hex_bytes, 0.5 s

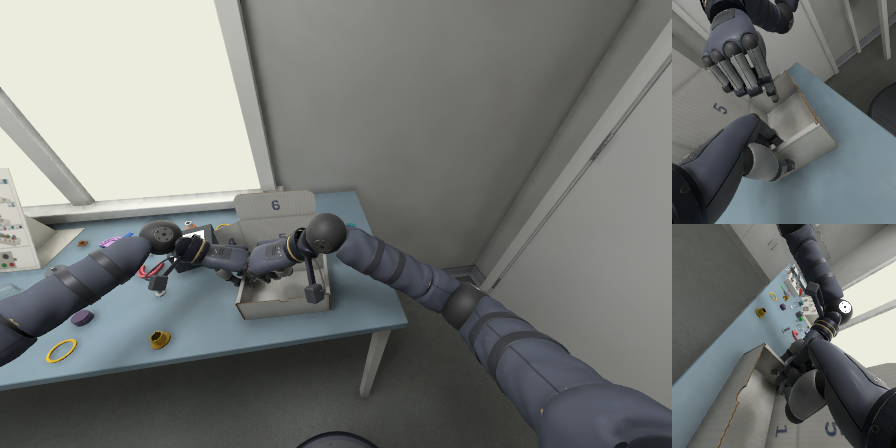R -160 440 320, -22 94 26, -97 -19 -12, 0, tips 21 44 80, 18 48 124, 6 44 74, -10 40 67, -22 39 60. L -235 502 349, 13 99 4, -98 14 -15, 0, tips 14 -36 126, 17 -55 124, 6 -46 61, -11 -43 56, -22 -42 51. Base. Camera 551, 0 65 76, 100 0 0

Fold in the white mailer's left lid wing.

6F152776AA48A1B81CFFF8008008008007FB80B800800800800800800800800800800800800800800800FEE800800800800800800800800800800800800800800800800800800
